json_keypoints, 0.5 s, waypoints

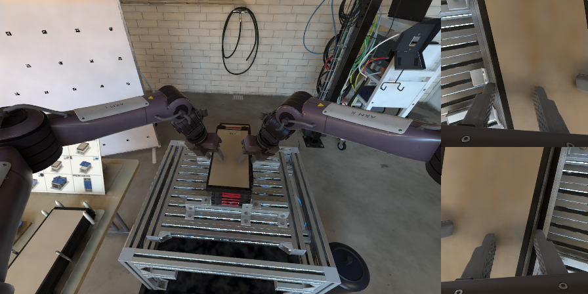R 625 -50 228, 23 36 -90, 28 -92 -29, 44. L 628 69 228, 22 -36 -91, -31 -91 29, 45. Base. Camera 136 7 723, 74 6 -67, 8 -100 0
{"right": {"points": [597.4, -93.0, 336.2, 616.4, -20.8, 237.0, 634.3, -79.5, 218.4]}, "left": {"points": [600.8, 111.9, 336.4, 617.8, 39.2, 237.0, 637.5, 97.9, 218.5]}, "base": [0.0, 0.0, 0.000]}

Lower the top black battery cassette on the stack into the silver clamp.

{"right": {"points": [597.3, -73.1, 331.7, 614.2, 1.5, 234.5, 633.2, -52.1, 215.2]}, "left": {"points": [599.4, 91.3, 332.9, 613.8, 15.9, 235.7, 634.6, 69.9, 216.1]}, "base": [0.2, -0.1, 0.000]}
